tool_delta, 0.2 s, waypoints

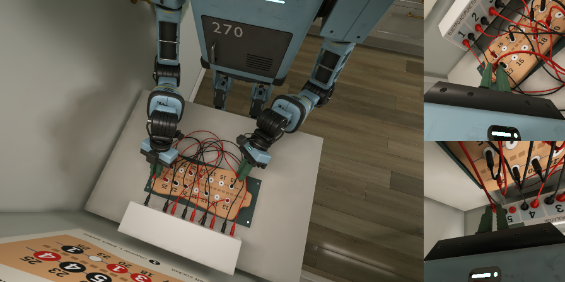R -230 702 130, -31 77 -55, 88 1 -48, 10. L 66 705 118, -44 59 -68, -32 60 73, 11. Base. Camera 836, -4 94 33, 100 5 0

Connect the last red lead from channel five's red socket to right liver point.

R472532520488499487490 L555497529487517477489 B500500500
